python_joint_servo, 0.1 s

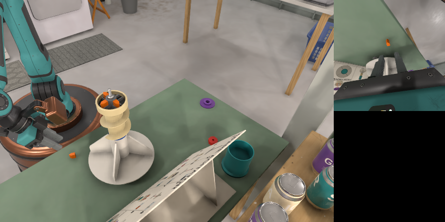R joints 42 -2 124 37 63 -108, 524 -254 93, 36 39 -85, -74 67 0, 29. Base. Camera 1092 -475 724, -39 61 -69, 84 55 2
arm.servo_j([0.729, -0.040, 2.169, 0.643, 1.098, -1.888])
arm.gripper.move(0.029)
base.move(0.000, 0.000, 0.000)

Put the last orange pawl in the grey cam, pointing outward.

arm.servo_j([0.740, -0.021, 2.171, 0.639, 1.102, -1.933])
